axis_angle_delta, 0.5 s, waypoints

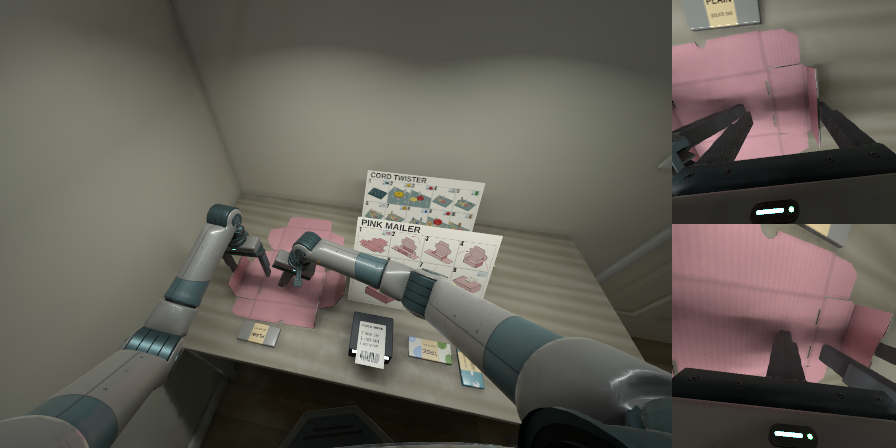R 594 147 15, 10 44 -89, 20 87 45, 0. L 616 244 74, 0 -2 -100, 23 97 -2, 110. Base. Camera 129 -8 807, 68 -6 -73, -9 -100 0

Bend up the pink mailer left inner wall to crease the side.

right position: 0.0 -0.1 -2.0; rotation: -0.98 0.11 -0.13 0.8
left position: 1.6 5.9 -0.4; rotation: -0.86 0.47 -0.20 0.7; gripper: 11.0
base: 0.0 0.0 0.0
